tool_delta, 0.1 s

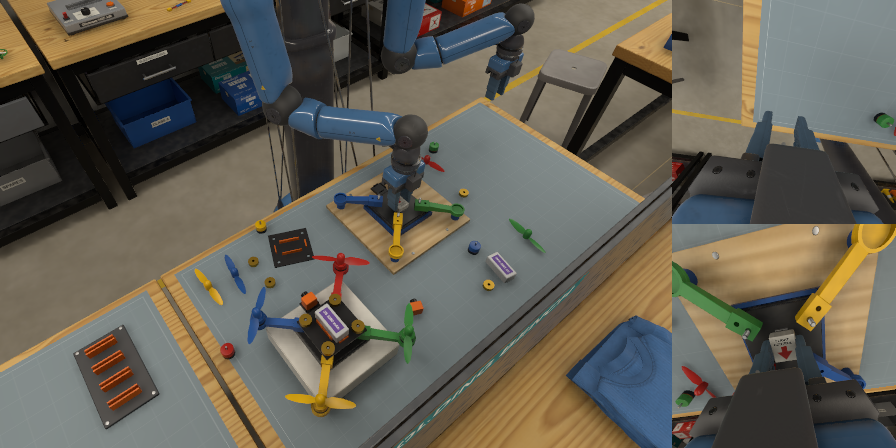R 161 863 762, 0 100 0, -80 0 -61, 33. L 478 810 1148, 0 100 0, -79 0 -62, 33. Base. Camera 1720, 0 78 62, 100 0 0

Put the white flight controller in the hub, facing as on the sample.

R500500503500500500468 L500500500 B500500500
